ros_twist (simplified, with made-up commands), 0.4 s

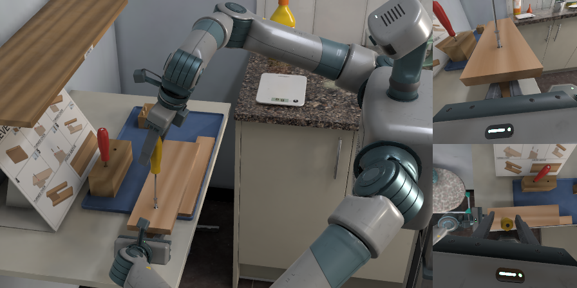R 613 99 281, 36 -7 -93, -16 -99 1, 60. L 610 103 31, 4 -91 -41, -100 -4 0, 18. Base. Camera 201 1258 1136, 17 -81 -56, -98 -21 0

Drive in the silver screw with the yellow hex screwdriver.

right_twist: {linear: {x: -0.005, y: 0.001, z: 0.002}, angular: {x: 0.09, y: 0.60, z: 0.00}}
right_gripper: {position: 0.060}
left_twist: {linear: {x: 0.000, y: 0.000, z: 0.000}, angular: {x: 0.00, y: 0.00, z: 0.00}}
left_gripper: {position: 0.000}
cmd_vel: {linear: {x: 0.000, y: 0.000}, angular: {z: 0.000}}
